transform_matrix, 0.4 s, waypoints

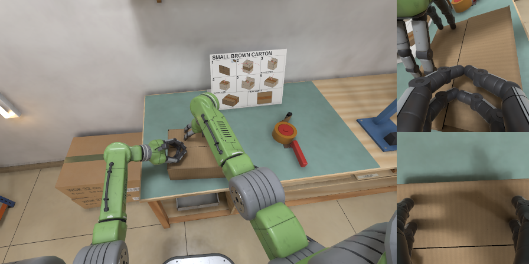R 622 -58 841, 28 -1 -96, -4 -100 0, 126, tips 19 -74 147, 18 74 147, -18 76 146, -18 -76 145. L 539 38 848, 35 -77 -53, -90 -13 -41, 0, tips 19 8 145, 18 -5 146, -18 -12 147, -18 -1 140. Base. Head -4 52. Camera 106 -4 1520, 62 -4 -79, -7 -100 0
right matrix: 0.959 -0.036 0.282 0.622 -0.034 -0.999 -0.012 -0.058 0.282 0.002 -0.959 0.841; gripper: 0.126; thumb: 0.019 -0.074 0.147; index: 0.018 0.074 0.147; middle: -0.018 0.076 0.146; ring: -0.018 -0.076 0.145
left matrix: -0.241 -0.904 0.354 0.539 -0.623 -0.135 -0.770 0.038 0.744 -0.406 -0.531 0.848; gripper: 0.000; thumb: 0.019 0.008 0.145; index: 0.018 -0.005 0.146; middle: -0.018 -0.012 0.147; ring: -0.018 -0.001 0.140
base: 0.000 0.000 0.000
head: -0.068 0.905

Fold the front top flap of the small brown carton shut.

right matrix: 0.960 -0.036 0.278 0.632 -0.033 -0.999 -0.014 -0.070 0.279 0.004 -0.960 0.871; gripper: 0.115; thumb: 0.019 -0.063 0.147; index: 0.018 0.063 0.147; middle: -0.018 0.063 0.147; ring: -0.018 -0.062 0.147
left matrix: -0.237 -0.906 0.351 0.538 -0.619 -0.138 -0.773 0.046 0.749 -0.400 -0.528 0.867; gripper: 0.027; thumb: 0.019 0.032 0.149; index: 0.018 -0.029 0.151; middle: -0.018 -0.034 0.151; ring: -0.018 0.035 0.149
